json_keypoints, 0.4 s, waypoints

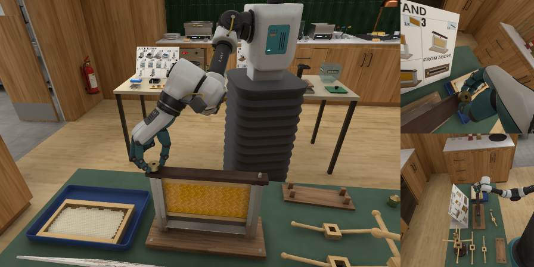R 552 -474 252, 1 1 -100, 38 -93 0, 22, tips 15 29 124, 24 65 125, 6 66 125, -10 41 57, -21 40 52. Base. Camera 1013 -395 599, -86 7 -50, 9 100 -2
{"arm": {"points": [550.8, -474.7, 371.5, 544.3, -454.3, 251.6, 559.9, -492.8, 251.4], "thumb": [14.7, 28.7, 123.9], "index": [23.5, 64.8, 125.1], "middle": [5.8, 65.6, 125.2], "ring": [-9.8, 40.8, 57.3], "little": [-21.4, 39.9, 52.3]}, "base": [0.0, 0.0, 0.000]}

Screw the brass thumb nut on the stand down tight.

{"arm": {"points": [551.5, -473.3, 371.7, 553.7, -459.8, 251.7, 548.1, -486.3, 251.6], "thumb": [17.0, 49.4, 116.7], "index": [21.8, 54.0, 122.0], "middle": [5.8, 55.0, 120.9], "ring": [-9.8, 43.2, 55.6], "little": [-21.3, 40.6, 51.8]}, "base": [-0.3, 0.2, 0.000]}
